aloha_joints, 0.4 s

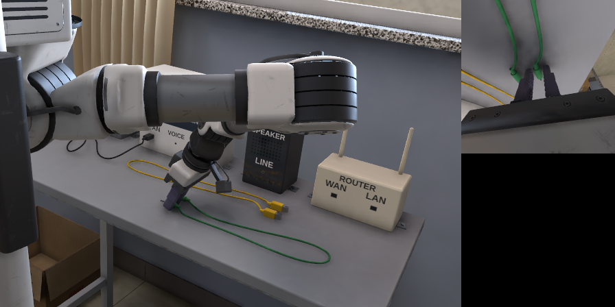R joints 58 100 -114 125 103 -45 -46, 603 88 15, -7 42 -91, -98 -18 0, 19. Torso joints 629. Camera -66 -548 531, 74 55 -39, 62 -78 10
[1.013, 1.739, -1.994, 2.179, 1.805, -0.790, -0.800, 0.17, 0.629]

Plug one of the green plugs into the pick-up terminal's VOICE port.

[1.011, 1.738, -1.996, 2.178, 1.805, -0.789, -0.800, 0.00, 0.628]
